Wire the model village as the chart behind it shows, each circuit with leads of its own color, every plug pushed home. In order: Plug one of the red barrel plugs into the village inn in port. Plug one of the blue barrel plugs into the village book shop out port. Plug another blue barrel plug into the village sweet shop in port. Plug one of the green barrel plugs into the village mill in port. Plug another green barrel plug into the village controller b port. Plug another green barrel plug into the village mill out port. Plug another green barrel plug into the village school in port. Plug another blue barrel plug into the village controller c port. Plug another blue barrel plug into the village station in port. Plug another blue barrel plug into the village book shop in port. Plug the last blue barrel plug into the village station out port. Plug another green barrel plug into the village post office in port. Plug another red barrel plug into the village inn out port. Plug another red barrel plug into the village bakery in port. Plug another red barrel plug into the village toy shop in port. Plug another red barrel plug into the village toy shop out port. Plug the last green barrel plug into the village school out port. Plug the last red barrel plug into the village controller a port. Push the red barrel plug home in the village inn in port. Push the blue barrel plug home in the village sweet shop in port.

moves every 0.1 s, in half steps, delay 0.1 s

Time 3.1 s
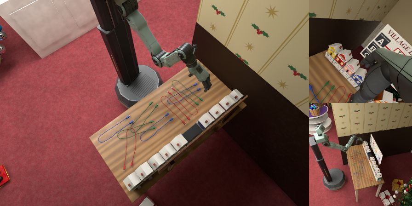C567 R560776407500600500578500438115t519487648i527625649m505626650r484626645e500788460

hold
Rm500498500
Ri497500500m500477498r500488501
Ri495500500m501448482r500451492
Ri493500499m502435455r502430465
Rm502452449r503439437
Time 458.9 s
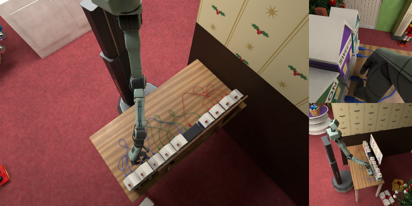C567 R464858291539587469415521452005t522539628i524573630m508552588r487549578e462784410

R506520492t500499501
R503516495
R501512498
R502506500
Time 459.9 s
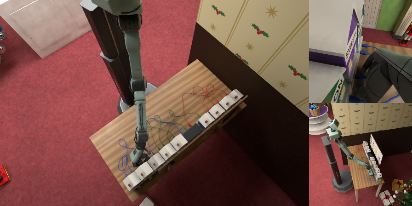C567 R465862289539587469415521452006t522538629i524575631m508552589r487548580e463782407

Rt500504500i501495500
Rt500501498i500497498
Rt501507495i502491495m500500497r500500497
Rt502514492i503486492m500500496r500500496
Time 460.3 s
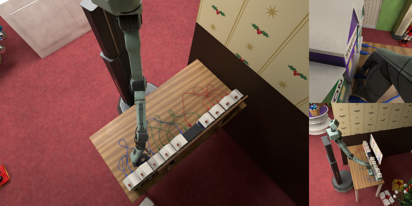C567 R465862289539587469415521452001t522542629i524570631m508552589r487548580e463782407

Rt502516492i503485492
Rt502517492i503484492m500500496r500500496
Ri502484491m500500496
Rt502517491m500500496r500500497
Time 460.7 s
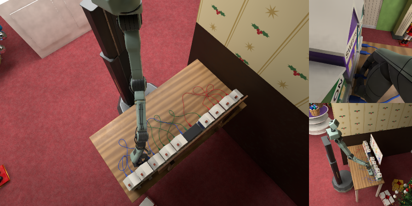C567 R465862289539587469415520452000t522542628i524569631m508552585r487548575e463782407

Rm500500496r500501497
hold
Rt502518491i496485491m500500496r500501497
R503498497
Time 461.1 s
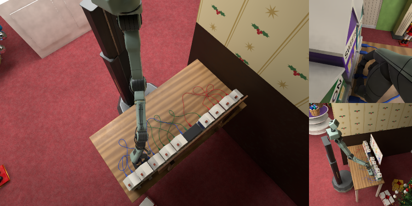C567 R465863289539587469415521452000t522543629i532568631m508552579r487549571e463782407

R505498495i497484491m500501497r500501497
R504500493
R506502492
R508502492i504482489m500501499r500501499
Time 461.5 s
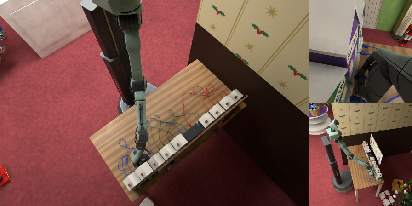C567 R465862289539587469415521452000t520543629i524569632m508553576r487550568e463781406

R510502489
hold
R508500490
hold
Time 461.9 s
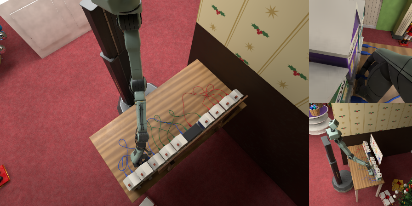C567 R465862289539587469415521452000t519543628i524569632m508554575r487551567e463781406

hold
R503500495t503509496i502490495
R500500500t501500500i500499500
R500500500t500499500i500501500
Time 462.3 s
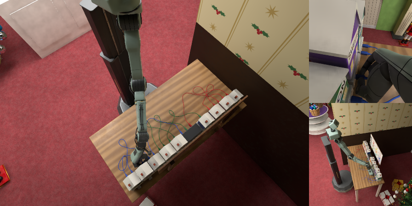C567 R465862289539587469415521452000t519543629i524569632m508554575r487551567e463781406

R500500502t500499500
R499494502t500499500i500501500
R495486505t500499500i500501500
R488474511t500495500i499505499m500500501r500500501
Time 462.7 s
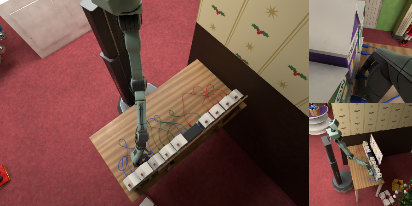C567 R465862289539587469415521452002t519541629i524571632m508554575r487551567e463782407

R481462517t501493500i499507499m500499506r500498506
R472452529t502495500i499505499m500499507
R465452535m500500507r500499506
R477470524t502500500m500500507r500499506
